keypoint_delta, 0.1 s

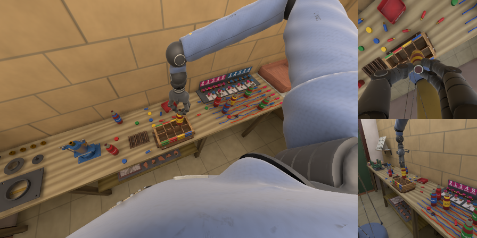R 2 635 470, 2 100 1, 98 -2 -22, 14, tips 0 -20 176, 15 17 178, -15 15 178. Base. Head -15 57. Camera 1729, 0 84 54, 100 0 0

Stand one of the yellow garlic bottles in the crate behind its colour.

R493507470513499494487500500t500518493i500484494m500486494
